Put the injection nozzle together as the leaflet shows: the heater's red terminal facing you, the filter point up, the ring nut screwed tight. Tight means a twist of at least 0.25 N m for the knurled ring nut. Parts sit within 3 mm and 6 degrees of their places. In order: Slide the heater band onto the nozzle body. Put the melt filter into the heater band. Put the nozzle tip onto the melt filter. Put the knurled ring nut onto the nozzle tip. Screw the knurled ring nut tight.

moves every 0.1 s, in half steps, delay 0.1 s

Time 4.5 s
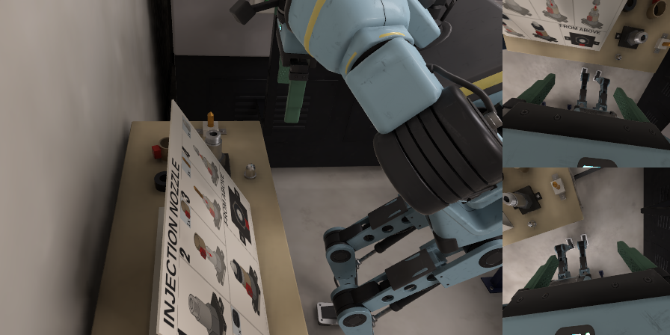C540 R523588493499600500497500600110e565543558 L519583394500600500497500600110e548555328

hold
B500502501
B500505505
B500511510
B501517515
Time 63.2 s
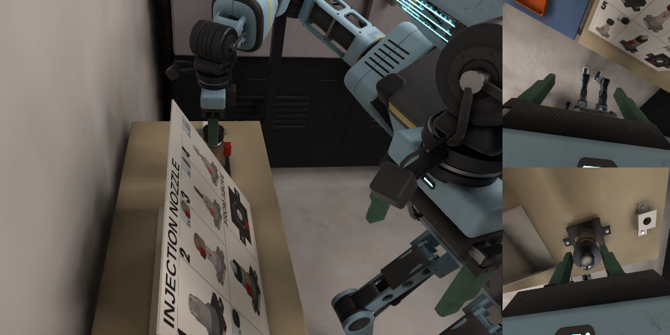C540 R487632436500600500496500600048e530571501 L545583316500600499466500594110e593555263

R500500500500500500494
hold
hold
R500500498500506500494
R500500498500528500500
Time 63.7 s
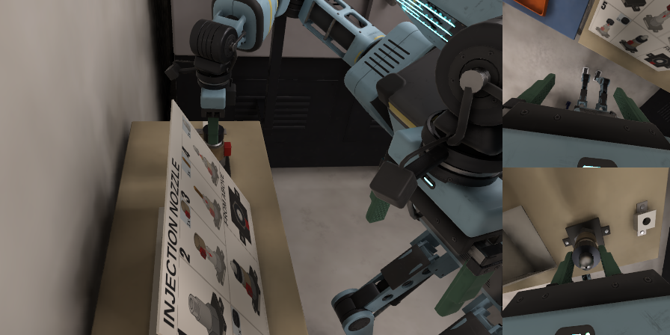C540 R487632436500600500496500600046e530571501 L545583316500600499466500594110e593555263

R500500498500556500500
R500500498500582500500
R500500498500600500500
R500500498500608500500
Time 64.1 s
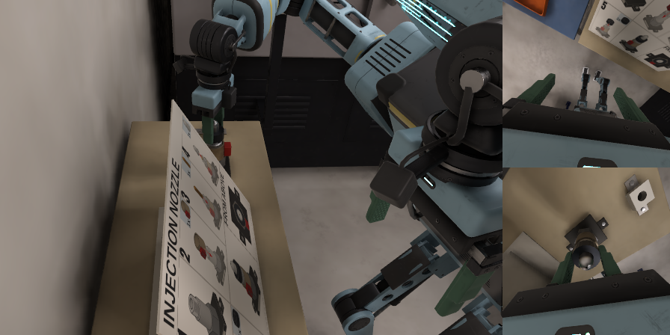C540 R487632436500600500542500591046e531570500 L545583316500600499466500594110e593555263

R500500498500608500500e500496498
R500500498500608500500
R500500498500610500500
R500500498502606500500
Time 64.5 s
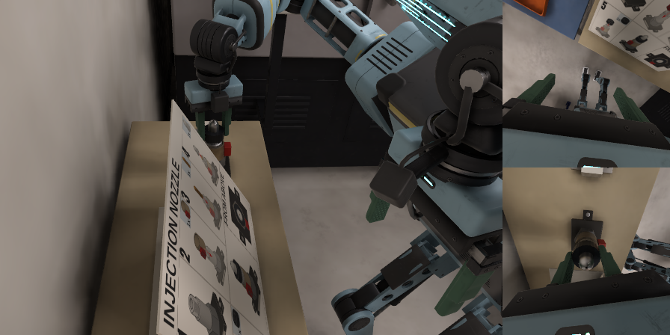C540 R487632436500600499595500532046e531568500 L545583317500600499466501594110e593555263

R500500498502606500500
R500500498500608500500
R500500498500608500500e501490494
R500500498500608498500
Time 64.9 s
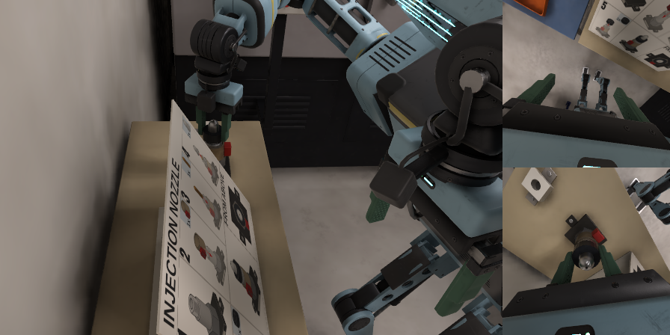C540 R487633436499600500588500453046e532565499 L545583316500600499466501594110e593555263

R500500498500608498500
R500500498500608498500
R500500498500608500500
R500500498500608500500e502482488
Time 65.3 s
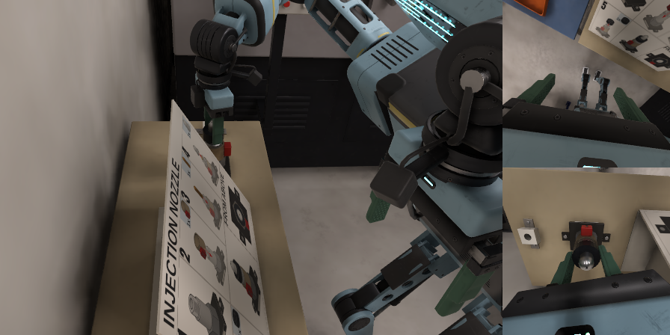C540 R487633436499600500528500404046e533561497 L545583316500600499466500594110e593555263

R500500498502608498500
R500500498502608498500
R500500498502604498500e503478486
R500500498502580498500
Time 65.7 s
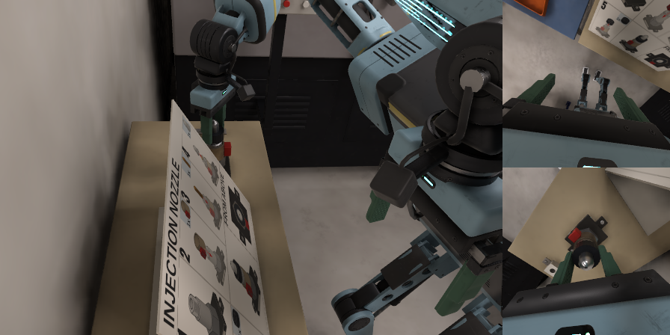C540 R487633436500600500449499414046e534557495 L545583317500600499466501594110e593555263

R500500498502554498500
R500500498502542498500
R500500498500540498500
R500500498500540498500
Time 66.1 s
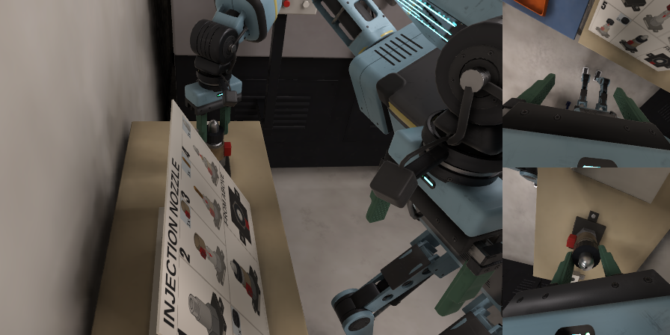C540 R487633436499600500419499442046e535554493 L545583317500600499466501594110e593555263

R500500498500538498500
R500498498500526498500
hold
R500500500502506500504
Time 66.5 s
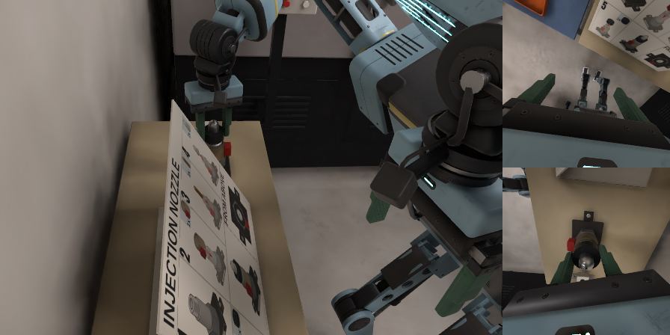C540 R487633436500600500409500459047e535552492 L545583316500600499466500594110e593555263

hold
R500500500500504500500
hold
hold
R500500500500514500500
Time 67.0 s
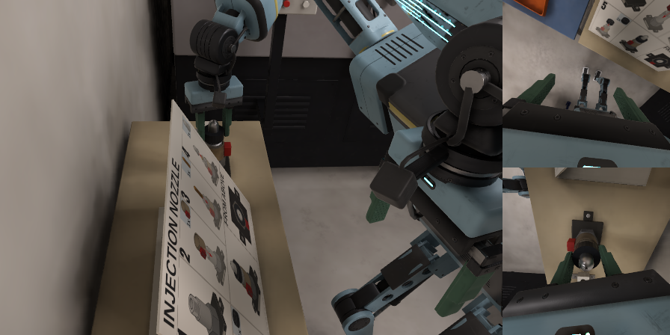C540 R487633436500600500408500460046e535551491 L545583316500600499466500594110e593555263

R500500500500524500500
R500500500500520500500
hold
hold
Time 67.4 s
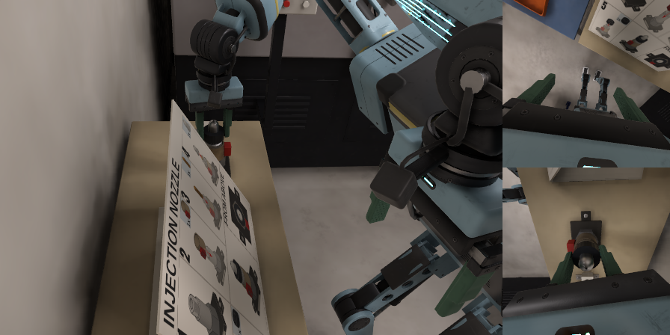C540 R487633436499600500405499469047e535551491 L545583316500600499466500594110e593555263

R500500500500504498512
hold
hold
hold
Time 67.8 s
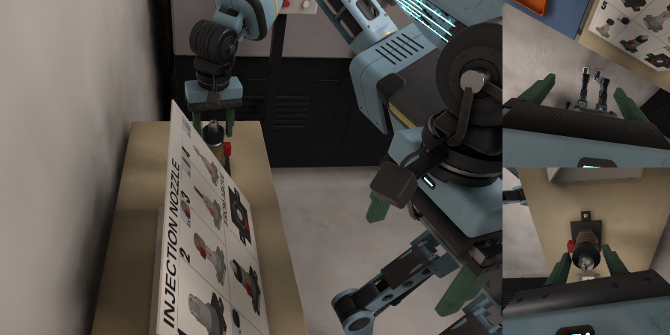C540 R487633436500600500404500471059e535550491 L545583316500600499466500594110e593555263

R500496500
R500482500
R500462502
R498434510
R496412524e531490520
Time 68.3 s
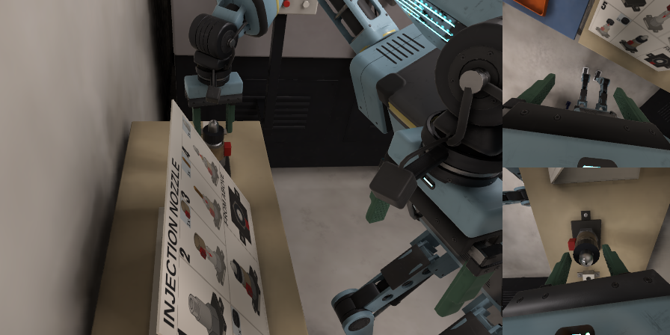C540 R487629436500600500404500471059e537549491 L545583316500600499466500594110e593555263

R492414555
R488432585
R487444591
R489454581
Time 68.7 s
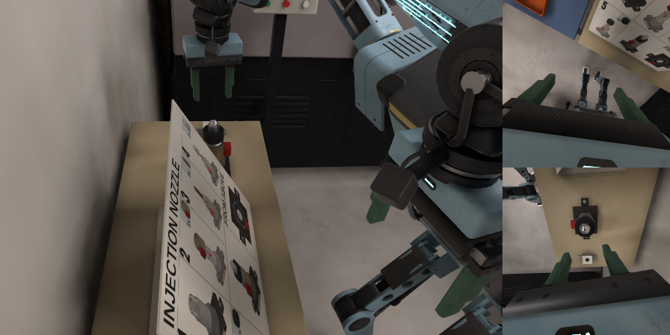C540 R485611448500600500404500471059e544549498 L545583316500600500466500594110e593555263

R491468559
R495482536
R497492516
hold
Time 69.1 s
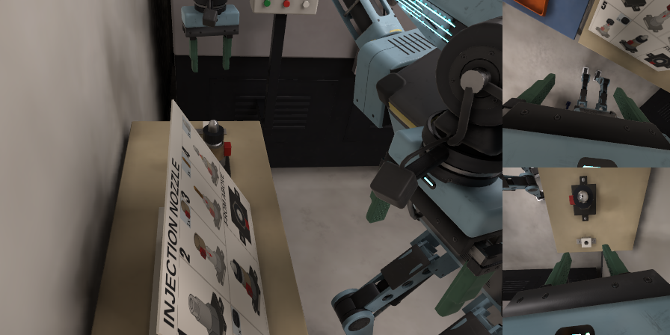C540 R484603461500600500404500471059e549552503 L545583316500600499466500594110e593555263

R500500500
R500500500
hold
hold
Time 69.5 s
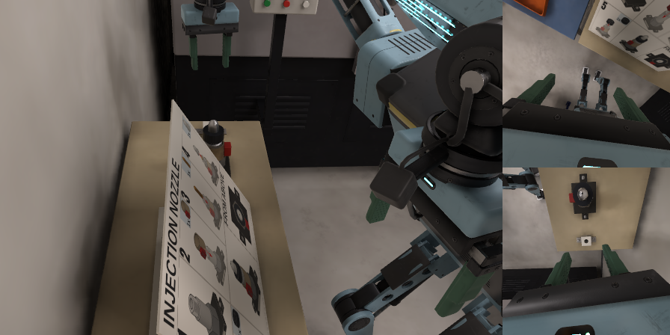C540 R484603461500600500404500471059e549551503 L545583316500600499466500594110e593555263

hold
hold
hold
hold
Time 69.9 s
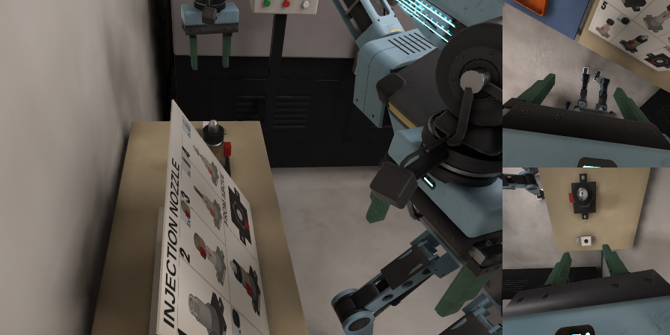C540 R483603461500600500404500471059e549551503 L545583316500600499466500594110e593555263

done
